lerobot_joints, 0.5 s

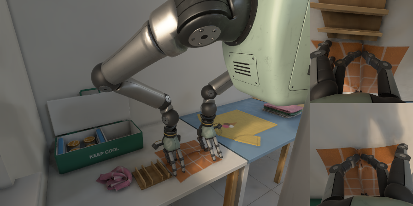R joints 72 0 -123 78 -53 -13 -28, 429 16 17, 2 0 -100, -95 -30 -2, 0, tips 0 -13 144, 23 90 139, 0 5 146, -23 91 139. L joints 55 46 -101 103 -58 -32 -22, 366 225 18, 0 1 -100, 96 29 0, 0, tips 0 10 145, 23 -77 145, 0 -7 147, -23 -78 145. Torso joints 886. Base. Camera -312 401 573, 93 -15 -34, -17 -98 -3
{"right_j1.pos": 71.6, "right_j2.pos": 0.5, "right_j3.pos": -123.1, "right_j4.pos": 77.7, "right_j5.pos": -53.5, "right_j6.pos": -12.8, "right_j7.pos": -28.5, "right_grip.pos": 0, "right_thumb_x.pos": 0.0, "right_thumb_y.pos": -12.7, "right_thumb_z.pos": 144.2, "right_index_x.pos": 23.0, "right_index_y.pos": 90.2, "right_index_z.pos": 139.2, "right_middle_x.pos": 0.0, "right_middle_y.pos": 4.7, "right_middle_z.pos": 146.0, "right_ring_x.pos": -23.0, "right_ring_y.pos": 90.7, "right_ring_z.pos": 138.8, "left_j1.pos": 54.8, "left_j2.pos": 45.6, "left_j3.pos": -101.0, "left_j4.pos": 102.7, "left_j5.pos": -58.0, "left_j6.pos": -31.7, "left_j7.pos": -22.3, "left_grip.pos": 0, "left_thumb_x.pos": 0.0, "left_thumb_y.pos": 9.7, "left_thumb_z.pos": 144.8, "left_index_x.pos": 23.0, "left_index_y.pos": -77.3, "left_index_z.pos": 145.1, "left_middle_x.pos": 0.0, "left_middle_y.pos": -7.1, "left_middle_z.pos": 146.7, "left_ring_x.pos": -23.0, "left_ring_y.pos": -77.5, "left_ring_z.pos": 144.9, "t1.pos": 886.3, "forward.pos": 0.0, "left.pos": 0.0, "turn_left.pos": 0.0}

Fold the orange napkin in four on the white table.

{"right_j1.pos": 75.5, "right_j2.pos": 4.2, "right_j3.pos": -120.5, "right_j4.pos": 89.6, "right_j5.pos": -58.1, "right_j6.pos": -15.7, "right_j7.pos": -22.1, "right_grip.pos": 0, "right_thumb_x.pos": 0.0, "right_thumb_y.pos": 2.6, "right_thumb_z.pos": 137.5, "right_index_x.pos": 23.0, "right_index_y.pos": 88.4, "right_index_z.pos": 140.1, "right_middle_x.pos": 0.0, "right_middle_y.pos": -18.3, "right_middle_z.pos": 133.1, "right_ring_x.pos": -23.0, "right_ring_y.pos": 82.3, "right_ring_z.pos": 143.0, "left_j1.pos": 56.7, "left_j2.pos": 48.3, "left_j3.pos": -99.8, "left_j4.pos": 112.9, "left_j5.pos": -64.9, "left_j6.pos": -33.8, "left_j7.pos": -13.7, "left_grip.pos": 0, "left_thumb_x.pos": 0.0, "left_thumb_y.pos": -6.6, "left_thumb_z.pos": 137.1, "left_index_x.pos": 23.0, "left_index_y.pos": -78.1, "left_index_z.pos": 145.1, "left_middle_x.pos": 0.0, "left_middle_y.pos": 17.0, "left_middle_z.pos": 133.0, "left_ring_x.pos": -23.0, "left_ring_y.pos": -77.6, "left_ring_z.pos": 144.8, "t1.pos": 886.1, "forward.pos": 0.1, "left.pos": -0.1, "turn_left.pos": 0.0}
